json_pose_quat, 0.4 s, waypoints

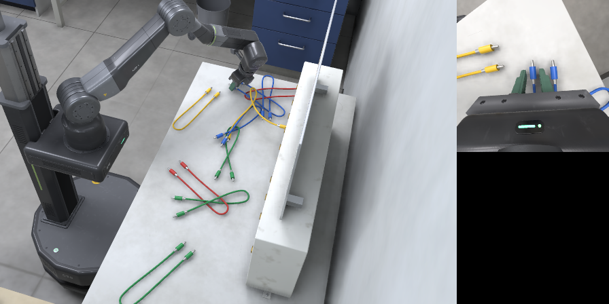R 498 461 817, -34 16 -93, 44 90 0, 26. Base. Camera 805 -1040 2190, -13 64 -76, 96 27 6
{"arm": {"position": [0.498, 0.461, 0.817], "rotation": [0.189, -0.222, -0.956, -0.042], "gripper": 0.026}, "base": [0.000, 0.000, 0.000]}

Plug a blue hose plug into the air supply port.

{"arm": {"position": [0.498, 0.461, 0.818], "rotation": [0.186, -0.221, -0.956, -0.044], "gripper": 0.000}}
